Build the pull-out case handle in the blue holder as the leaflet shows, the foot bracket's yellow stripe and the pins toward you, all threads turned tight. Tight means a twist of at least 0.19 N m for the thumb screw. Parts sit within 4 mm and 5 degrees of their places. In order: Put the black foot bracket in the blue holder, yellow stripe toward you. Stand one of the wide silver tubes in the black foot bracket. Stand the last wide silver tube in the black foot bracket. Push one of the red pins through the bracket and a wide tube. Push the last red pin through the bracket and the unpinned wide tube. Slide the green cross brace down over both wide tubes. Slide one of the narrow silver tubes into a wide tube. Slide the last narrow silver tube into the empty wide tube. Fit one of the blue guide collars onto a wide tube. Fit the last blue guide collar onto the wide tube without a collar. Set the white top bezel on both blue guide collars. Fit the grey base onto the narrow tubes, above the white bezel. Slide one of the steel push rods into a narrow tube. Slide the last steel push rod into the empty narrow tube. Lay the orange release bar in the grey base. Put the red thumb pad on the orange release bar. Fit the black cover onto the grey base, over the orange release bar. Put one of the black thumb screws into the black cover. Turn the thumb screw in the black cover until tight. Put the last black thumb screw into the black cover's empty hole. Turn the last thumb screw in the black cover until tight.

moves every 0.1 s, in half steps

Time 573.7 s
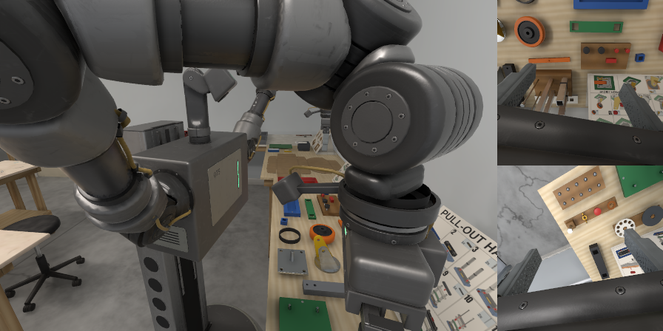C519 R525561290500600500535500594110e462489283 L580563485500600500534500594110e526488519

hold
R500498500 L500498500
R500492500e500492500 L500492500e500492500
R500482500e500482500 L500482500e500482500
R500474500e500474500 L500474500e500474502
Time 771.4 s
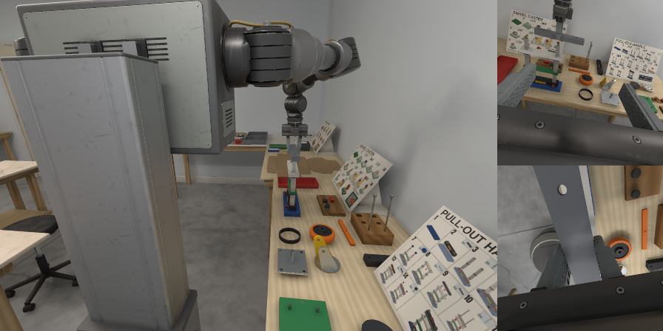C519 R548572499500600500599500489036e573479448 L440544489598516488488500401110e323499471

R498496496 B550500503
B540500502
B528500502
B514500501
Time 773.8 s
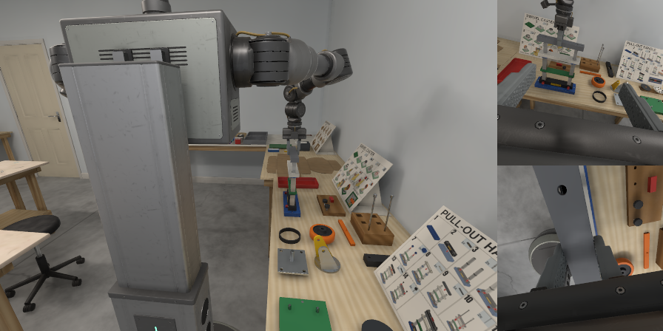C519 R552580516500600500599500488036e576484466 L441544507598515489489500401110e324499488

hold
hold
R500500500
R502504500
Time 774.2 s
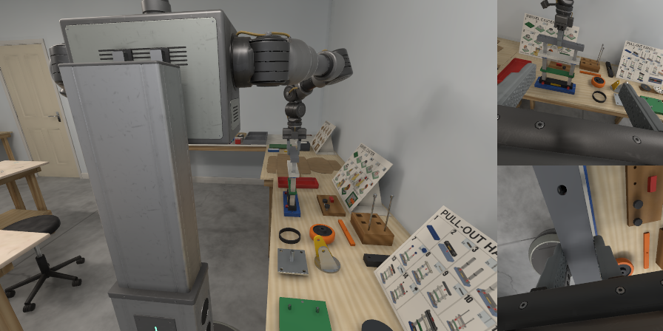C519 R552580515500600500599500488036e576484466 L441544507598516489489500401110e324499488

R502506498
R500508498
R500508498
R500510500500500502500
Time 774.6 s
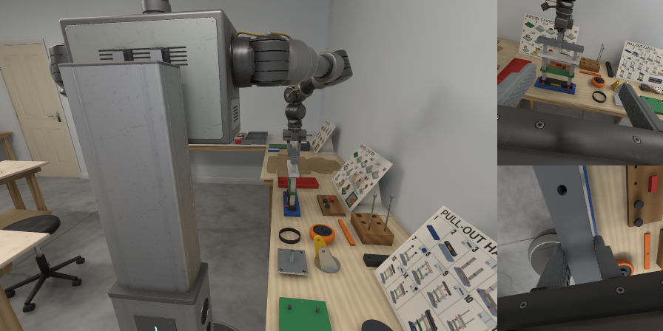C519 R552582515500600500599500488036e576485467 L441544507598516489489500401110e324499488

R500510500
R500510500
R500510500
R498508498
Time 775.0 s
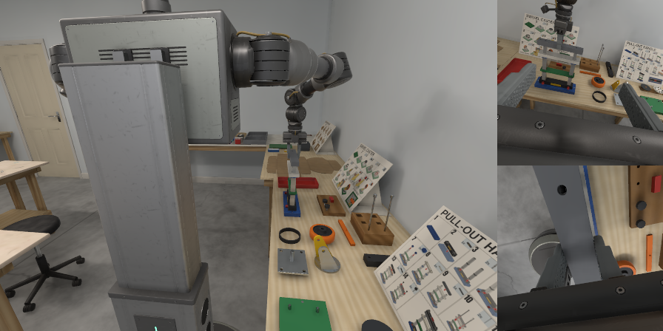C519 R552585515499600500599501488036e576487467 L441544507598516489489500401110e324499488

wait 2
R500502500
hold
R500502500500500500510
hold
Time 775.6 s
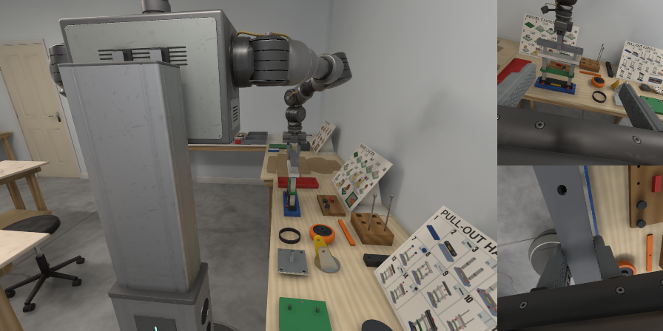C519 R552585515500600500599500488036e576487467 L441544507598515489489500401110e324499488

hold
hold
R500492500
R500470500
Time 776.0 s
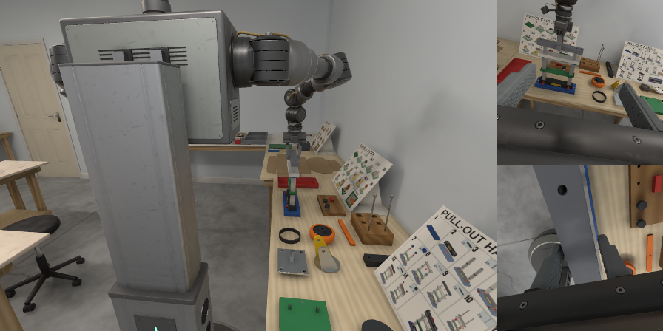C519 R552584515500600500599500488046e576487467 L441544507598516489489500401110e324499488

R505450492
R518442475
R535450456500500500479
R552480436
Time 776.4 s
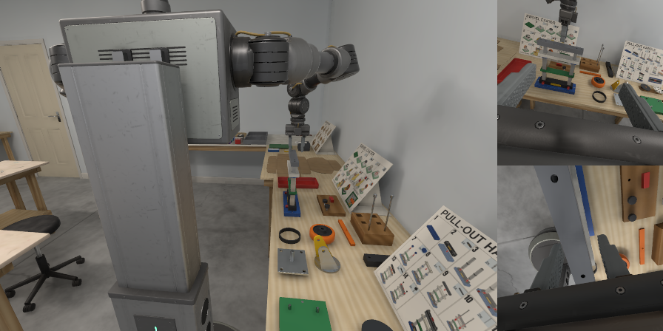C519 R556574511500600500599500488046e582481461 L441544507598515489489500401110e324499488

R563506424
R565518418
R563518420e545504423
R563518420
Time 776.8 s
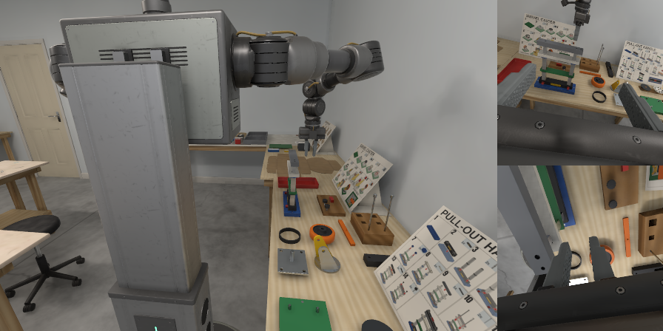C519 R569576494500600500599500488025e593482444 L442544507598516489489500401110e324499488

R563516420
R565516418
R565518418
R567518419
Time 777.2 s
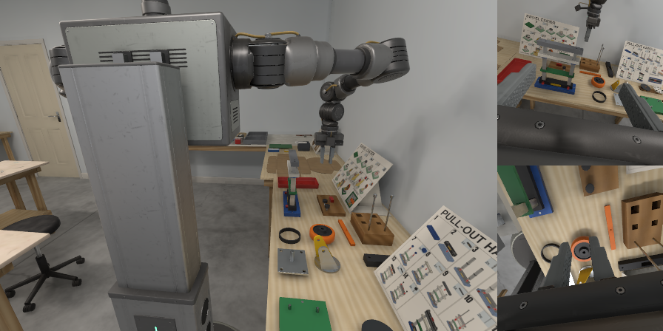C519 R583580477500600500599500488025e601484425 L441544507598515489489500401110e324499488

R565518420
R563516420
R563516420e510508413
R563516420e507506417
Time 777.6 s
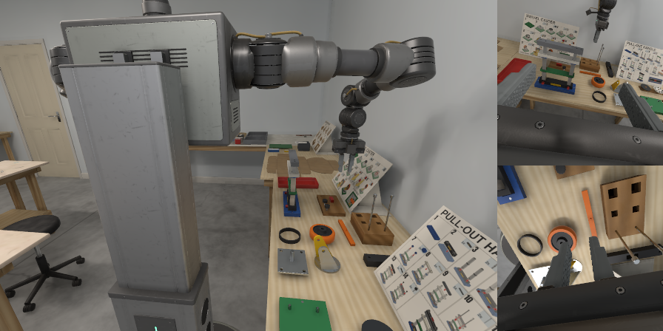C519 R595583462499600500599501488025e604487406 L441544507598516489489500401110e324499488

R565518420
R565518420
R559516424
R548512439
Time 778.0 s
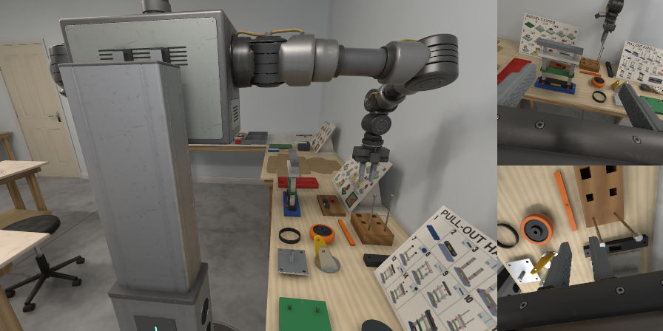C519 R610587443499600500599501488025e604489390 L442544507598516489489500401110e324499488

R535512456
R520514477
R509514489500502498500
R502508498
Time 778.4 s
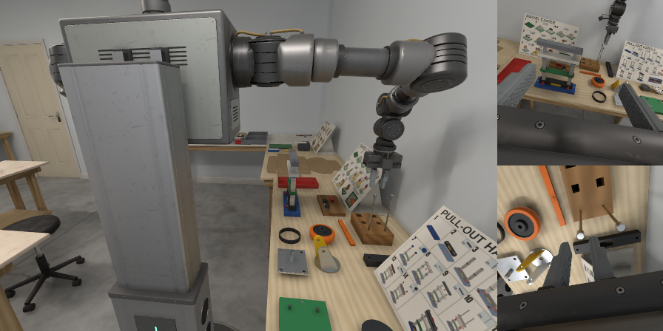C519 R615590437500600500599500488025e604490386 L441544507598516489489500401110e324499488

hold
hold
R500516500
R500534500
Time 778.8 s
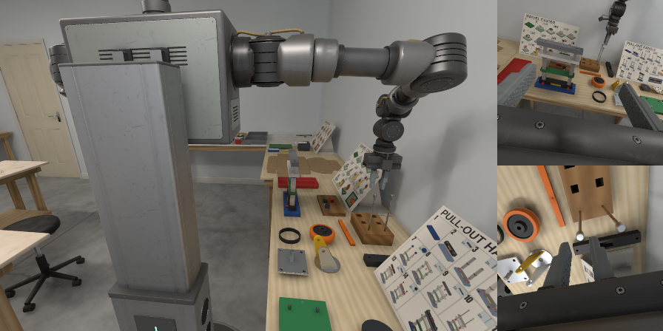C519 R615591437500600500599500487025e604490386 L441544506598515489489500401110e324499488

R500538502
R500530500
R500522500
R500516500
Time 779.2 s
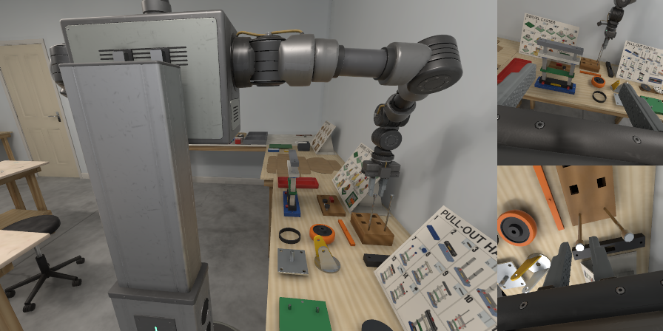C519 R615598437500600500599500487025e604490391 L442544507598516489489500401110e324499488

R500508500
hold
hold
R498500500500498500475
hold
